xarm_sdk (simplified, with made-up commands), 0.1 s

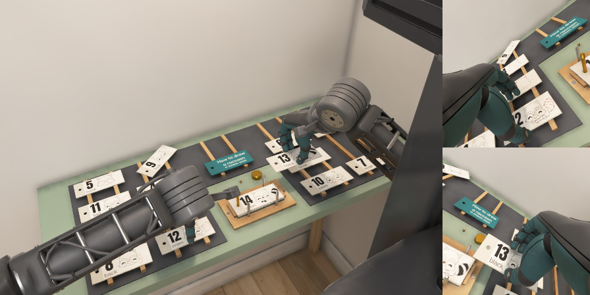R 550 -133 914, 4 2 -100, 100 8 4, 34, tips 15 21 124, 23 70 125, 7 72 125, -10 41 58. L 475 153 872, 2 1 -100, -99 -14 -2, 62, tips 15 -8 125, 24 -85 126, 7 -85 126, -10 -40 66. Base. Camera -22 193 1469, 75 -20 -63, -31 -95 -6
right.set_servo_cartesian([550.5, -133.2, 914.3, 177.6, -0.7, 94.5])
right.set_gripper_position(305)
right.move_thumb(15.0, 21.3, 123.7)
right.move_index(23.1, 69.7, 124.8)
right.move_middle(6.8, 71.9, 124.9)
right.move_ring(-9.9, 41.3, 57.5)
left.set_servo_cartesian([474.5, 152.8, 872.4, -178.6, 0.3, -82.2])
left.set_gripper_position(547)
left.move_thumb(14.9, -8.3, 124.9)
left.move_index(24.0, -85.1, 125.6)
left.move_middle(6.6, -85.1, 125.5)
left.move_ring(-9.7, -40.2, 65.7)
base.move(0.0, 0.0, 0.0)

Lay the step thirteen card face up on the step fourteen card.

right.set_servo_cartesian([533.1, -80.7, 919.8, 178.5, -0.3, 95.4])
right.set_gripper_position(178)
right.move_thumb(15.6, 26.8, 122.8)
right.move_index(23.0, 69.3, 124.8)
right.move_middle(6.6, 67.9, 123.7)
right.move_ring(-9.9, 41.3, 57.4)
left.set_servo_cartesian([474.5, 152.9, 872.7, -178.6, 0.2, -82.2])
left.set_gripper_position(552)
left.move_thumb(14.9, -7.8, 124.9)
left.move_index(24.0, -85.3, 125.7)
left.move_middle(6.6, -85.4, 125.6)
left.move_ring(-9.7, -40.2, 65.4)
